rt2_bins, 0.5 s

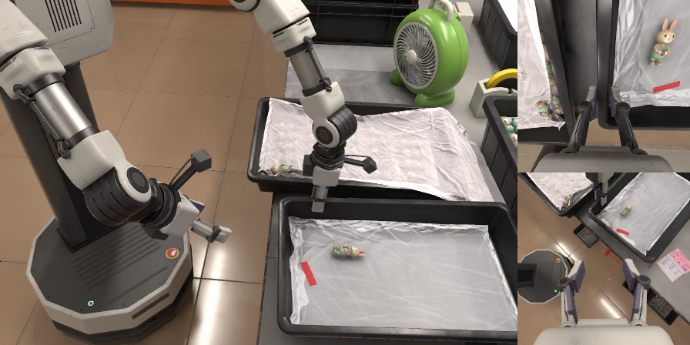R 668 31 244, -2 63 -78, 100 3 0, 64. L 651 327 71, -4 -5 -100, 74 -67 1, 20. Camera 1131 -235 890, -55 45 -71, 63 77 0

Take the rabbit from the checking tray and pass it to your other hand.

0 124 149 88 135 128 103 85 105 82 129 127 128 139 232
